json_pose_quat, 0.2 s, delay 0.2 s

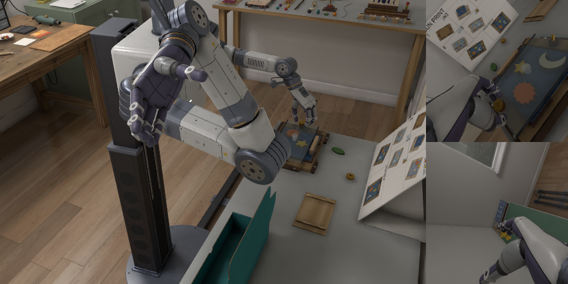R 301 -533 644, 66 -75 5, -62 -58 -53, 96, tips 15 -12 123, 21 106 124, 4 106 125, -13 107 122, -28 104 102. L 417 386 51, 1 0 -100, -89 46 -1, 34, tips 15 -22 125, 24 -71 125, 6 -71 125, -10 -40 66, -21 -39 59. Base. Camera 524 -985 940, -27 76 -59, 95 31 -3
{"right": {"position": [0.301, -0.533, 0.644], "rotation": [0.104, 0.526, -0.446, 0.717], "gripper": 0.096, "thumb": [0.015, -0.012, 0.123], "index": [0.021, 0.106, 0.124], "middle": [0.004, 0.106, 0.125], "ring": [-0.013, 0.107, 0.122], "little": [-0.028, 0.104, 0.102]}, "left": {"position": [0.417, 0.386, 0.051], "rotation": [0.003, -0.521, 0.854, -0.002], "gripper": 0.034, "thumb": [0.015, -0.022, 0.125], "index": [0.024, -0.071, 0.125], "middle": [0.006, -0.071, 0.125], "ring": [-0.010, -0.040, 0.066], "little": [-0.021, -0.039, 0.059]}, "base": [0.000, 0.000, 0.000]}

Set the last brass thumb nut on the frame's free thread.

{"left": {"position": [0.422, 0.381, 0.082], "rotation": [0.006, -0.522, 0.853, -0.004], "middle": [0.006, -0.072, 0.125], "ring": [-0.010, -0.040, 0.065], "little": [-0.021, -0.039, 0.060]}}
